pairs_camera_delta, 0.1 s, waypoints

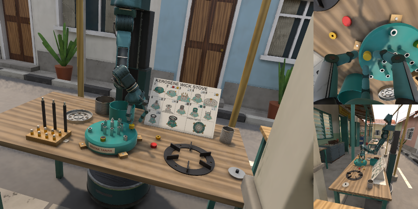R -115 76 1067, -8 94 33, -99 -5 -12, 43, tips 0 -30 151, 26 15 151, -25 15 151. Base. Camera 595, 12 -92 -36

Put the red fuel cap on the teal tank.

position x=+21 y=+2 z=-8 rotation rx=+0.1 ry=+0.8 rz=+0.1 grip=+3 thumb thumb_x=+0 thumb_y=-1 thumb_z=+0 index index_x=+2 index_y=+1 index_z=+0 middle middle_x=-1 middle_y=+1 middle_z=+0 | base forward=+0 left=+0 turn_left=+0.0
